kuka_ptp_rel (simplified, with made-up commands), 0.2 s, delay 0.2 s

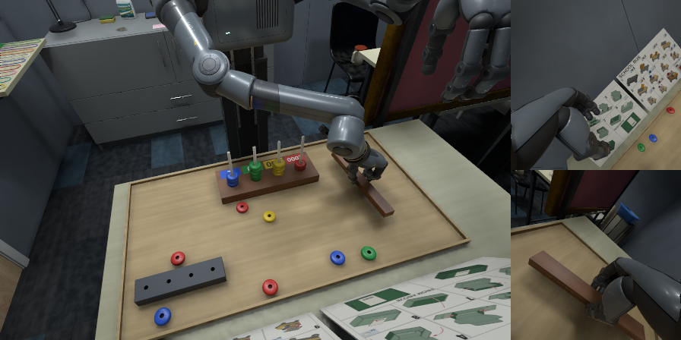R joints 63 2 -61 53 81 -56 -46, 557 193 50, 1 0 -100, -8 100 0, 23, tips 17 27 123, 25 67 125, 6 67 124, -13 40 61. L joints 77 34 -32 75 50 -92 29, 721 113 451, 0 1 -100, -98 21 0, 52, tips 17 -13 124, 27 -81 125, 6 -81 125, -13 -40 67. Torso joints 703. Base. Camera 979 -208 631, -68 15 -72, 26 96 -4

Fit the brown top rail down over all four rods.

R: PTP_REL {A1 -1.81, A2 7.56, A3 0.34, A4 14.07, A5 -7.23, A6 -1.20, A7 16.34}
R: GRIP(8.2)
R: SET_middle({middle_x 0.0, middle_y -1.0, middle_z -0.1})
R: SET_ring({ring_x 0.0, ring_y 0.0, ring_z -1.0})
L: PTP_REL {A1 -0.04, A2 0.00, A3 -0.01, A4 -0.07, A5 0.01, A6 0.07, A7 -0.05}
L: GRIP(51.9)
